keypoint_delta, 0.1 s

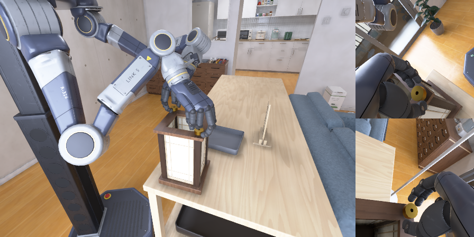R 50 259 416, 0 100 0, 71 0 -70, 31, tips 15 23 125, 24 69 125, 7 70 125, -10 40 66, -21 39 60. L -23 259 575, -1 100 0, 70 1 71, 31, tips 15 -24 124, 24 -70 126, 7 -70 125, -10 -40 66, -21 -39 59. Base. Camera 512, -2 47 88, 100 3 0

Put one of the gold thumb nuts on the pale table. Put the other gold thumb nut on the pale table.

R501499501499501505500501493t500500500i500500500r500500500l500500500 L500500499506500502496501500t500500500i500500500m500500500r500500500l500500500 B500500500
